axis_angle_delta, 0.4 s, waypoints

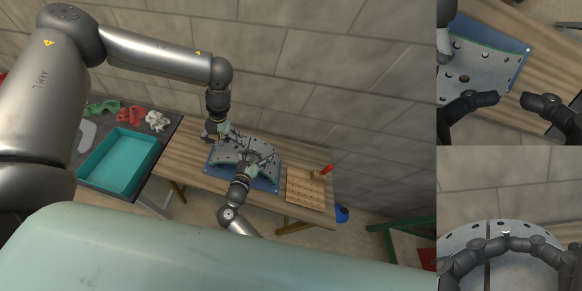R 526 -83 1038, 96 -26 -13, -26 -96 2, 0, tips 0 -11 129, 23 86 142, 0 6 131, -23 78 145. L 494 80 1112, 0 1 -100, -22 98 1, 20, tips 0 20 129, 23 -103 129, 0 -18 131, -23 -101 131. Base. Head 10 56. Camera 125 13 1649, 55 10 -83, 17 -98 0

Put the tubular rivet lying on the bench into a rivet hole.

right position: 0.0 0.0 0.0; gripper: 0.0; thumb: 0.0 0.6 -0.3; index: 0.0 0.0 0.0; middle: 0.0 -1.0 -0.6; ring: 0.0 0.1 0.0
left position: 1.9 -10.8 1.0; rotation: -0.01 -0.01 1.00 30.7; gripper: 2.1; thumb: 0.0 0.0 0.0; index: 0.0 0.1 0.0; middle: 0.0 -0.1 0.0; ring: 0.0 -0.2 -0.1
base: 0.0 0.0 0.0
head: 0.2 0.0
